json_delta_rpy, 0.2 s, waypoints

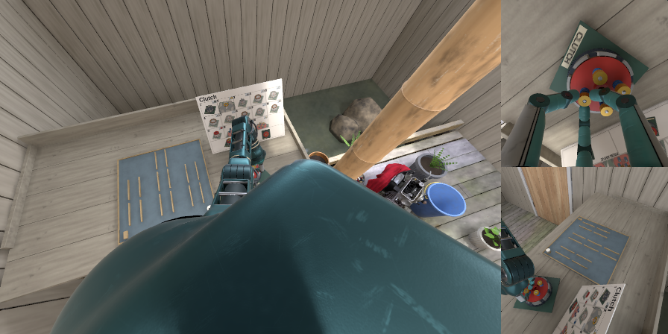R 303 -383 95, 0 1 -100, 98 -19 0, 19, tips 0 -18 151, 15 9 152, -16 9 152. Base. Head -53 63. Camera 68 -52 885, 28 -36 -89, -79 -61 0

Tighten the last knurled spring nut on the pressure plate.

{"arm": {"position": {"x": -0.2, "y": 0.7, "z": 0.3}, "rotation": {"roll": -0.4, "pitch": -0.2, "yaw": 25.5}, "thumb": {"thumb_x": 0.0, "thumb_y": 0.3, "thumb_z": -0.1}, "index": {"index_x": 0.3, "index_y": -0.4, "index_z": -0.2}, "middle": {"middle_x": 0.2, "middle_y": 0.3, "middle_z": -0.2}}, "head": {"pan": 0.1, "tilt": 0.0}}
